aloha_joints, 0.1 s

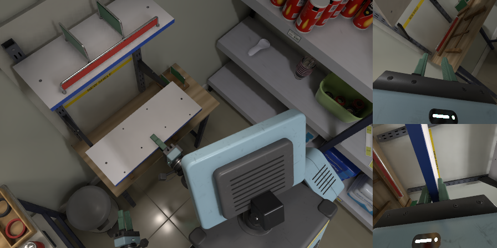R joints 46 -2 -52 119 -47 -74 -47, 516 7 333, 100 2 -2, 2 1 100, 16. L joints -9 52 -6 125 -139 -6 -66, 412 269 153, 86 -51 -8, -30 -35 -89, 35. Torso joints 446. Base. Camera 204 229 1417, 23 -30 -92, -69 -72 6
[-0.166, 0.909, -0.106, 2.184, -2.421, -0.098, -1.144, 0.31, 0.807, -0.037, -0.910, 2.081, -0.827, -1.291, -0.814, 0.14, 0.446, 0.000, 0.000, 0.000]

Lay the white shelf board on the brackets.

[-0.167, 0.909, -0.105, 2.186, -2.421, -0.098, -1.145, 0.31, 0.888, -0.066, -0.856, 2.028, -0.772, -1.274, -0.840, 0.00, 0.446, 0.000, 0.000, 0.000]
